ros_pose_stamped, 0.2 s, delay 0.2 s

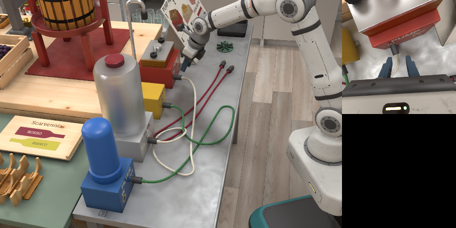R 460 -471 934, 29 -25 -92, -68 -73 -2, 32. Base. Camera 773 873 1846, -13 -75 -65, -97 22 -6
pose: {position: {x: 0.4595, y: -0.4713, z: 0.9340}, orientation: {x: 0.911, y: -0.363, z: 0.186, w: 0.062}}
gripper: {position: 0.0325}
base: {forward: 0.0000, left: 0.0000, turn_left: 0.000}

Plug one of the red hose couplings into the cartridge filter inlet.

pose: {position: {x: 0.4007, y: -0.4659, z: 0.9504}, orientation: {x: 0.802, y: -0.561, z: 0.182, w: 0.092}}
